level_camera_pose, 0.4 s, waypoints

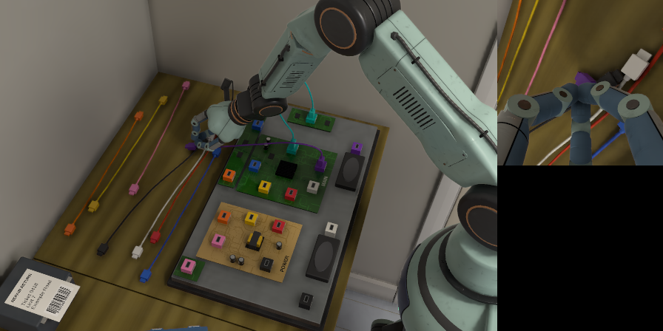R -111 1044 970, -62 76 22, 72 65 -25, 0, tips 0 -8 148, 6 1 146, -5 4 147. Base. Camera 1907, 0 76 65, 100 0 0
R472761492438576522572565475000t500500500i500500500m500500500 B500500500

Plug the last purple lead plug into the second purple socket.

R472760492438575522571566475000t500505497i495500498m505496497 B499499500
